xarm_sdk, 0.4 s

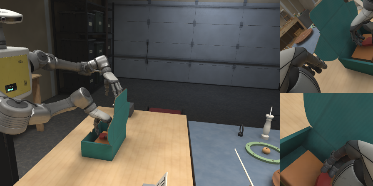R 629 -3 72, -1 0 -100, 98 17 -1, 39, tips 14 23 134, 26 78 136, 6 78 136, -12 71 131. L 581 255 202, 7 -5 -100, -82 57 -9, 104, tips 9 10 133, 25 -112 135, 7 -112 135, -11 -113 131. Base. Camera 996 -940 601, -18 94 -29, 98 20 4
right.set_servo_cartesian([629.2, -3.4, 72.2, -179.6, -0.1, 100.0])
right.set_gripper_position(318)
right.move_thumb(14.1, 23.0, 134.0)
right.move_index(26.1, 77.8, 135.5)
right.move_middle(6.4, 78.1, 135.5)
right.move_ring(-11.5, 70.8, 131.2)
left.set_servo_cartesian([581.1, 254.9, 202.4, -174.9, -0.1, -124.7])
left.set_gripper_position(850)
left.move_thumb(8.7, 10.5, 132.9)
left.move_index(25.3, -112.3, 134.9)
left.move_middle(6.8, -112.3, 135.4)
left.move_ring(-11.2, -113.4, 131.2)
base.move(0.0, 0.0, 0.0)

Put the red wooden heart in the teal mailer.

right.set_servo_cartesian([629.0, -3.6, 61.9, -179.8, -0.1, 100.0])
right.set_gripper_position(193)
right.move_thumb(17.1, 55.1, 123.9)
right.move_index(23.1, 57.6, 130.5)
right.move_middle(6.3, 66.2, 131.6)
left.set_servo_cartesian([580.7, 255.0, 202.2, -174.9, 0.0, -124.7])
left.move_thumb(8.8, 10.6, 133.3)
left.move_index(25.3, -112.4, 135.1)
left.move_middle(6.8, -112.5, 135.4)
left.move_ring(-11.1, -113.6, 131.2)
base.move(0.2, -0.1, 0.0)
